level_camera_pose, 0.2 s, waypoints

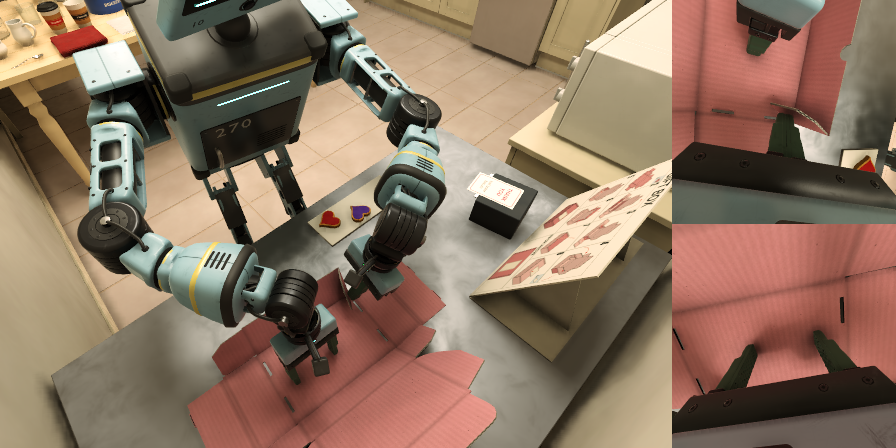R -64 739 266, 10 99 -12, -78 0 -62, 80. L 18 692 390, -35 94 -4, -55 -17 82, 0. Base. Camera 1555, -2 77 64, 100 3 0
R484685316510599488422500438080 L504673348465594496445483582000 B500500500

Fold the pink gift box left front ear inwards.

R484688317509599489422500437080 L508666353465594496445483582004
